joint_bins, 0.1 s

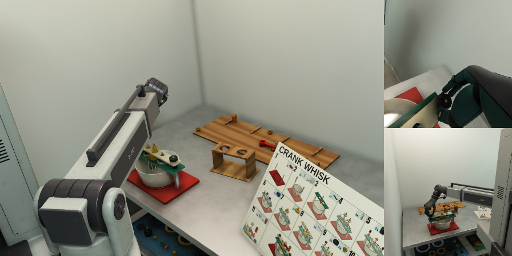R joints -47 92 110 36 -83 -79, 381 515 1012, 0 0 -100, -55 84 0, 30, tips 15 25 122, 24 69 123, 6 70 123, -9 31 78, -18 32 70. Torso joints 696. Base. Camera -40 -710 1701, 42 78 -47, 84 -52 -11

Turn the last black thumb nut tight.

128 128 127 128 130 131 59 128 128 128 128 128 128 128 128 128 128 128 128 128 128 128 128 128 128 128
